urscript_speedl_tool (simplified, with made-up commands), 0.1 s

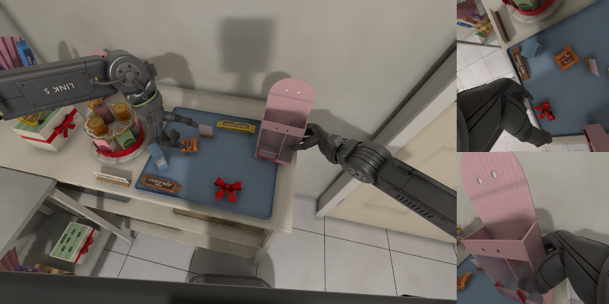R 175 496 376, -80 56 21, 28 4 96, 42, tips 12 11 104, 17 66 105, 3 66 105, -11 66 102, -23 61 92. L -104 439 343, 82 57 0, 55 -79 27, 42, tips 13 -2 105, 13 -77 106, 5 -37 63, -8 -34 55, -18 -33 50. Base. Head 3 56. Camera 631, 0 83 56, 100 0 0

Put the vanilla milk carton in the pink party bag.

right: speedl(in_tool([0.000, 0.000, 0.000, 0.00, 0.00, 0.00]), a=5)
right: rq_move(168)
right: set_thumb([0.000, 0.000, 0.000])
right: set_index([0.000, 0.000, 0.000])
right: set_middle([0.000, 0.000, 0.000])
right: set_ring([0.000, 0.000, 0.000])
right: set_little([0.000, 0.000, 0.000])
left: speedl(in_tool([0.018, -0.048, -0.024, 0.36, -0.16, 0.59]), a=5)
left: rq_move(123)
left: set_thumb([0.000, 0.000, 0.000])
left: set_index([0.000, 0.000, 0.000])
left: set_middle([0.000, 0.000, 0.000])
left: set_ring([0.000, 0.000, 0.000])
left: set_little([0.000, 0.000, 0.000])
set_base([0.000, 0.000, 0.00])
set_head([0.00, 0.00])
